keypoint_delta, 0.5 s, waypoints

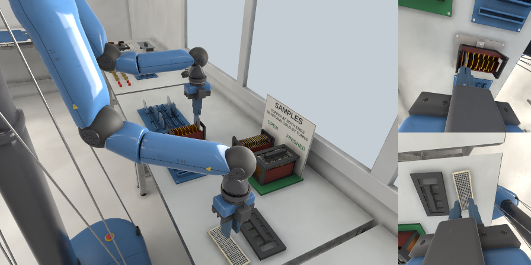R 94 596 458, 0 100 0, -86 0 -52, 20. L 1 528 976, 0 100 0, -91 0 -42, 1. Base. Camera 1478, 1 54 84, 100 -2 0

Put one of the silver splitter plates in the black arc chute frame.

R500500499 L500509499504500501495500498 B500500500
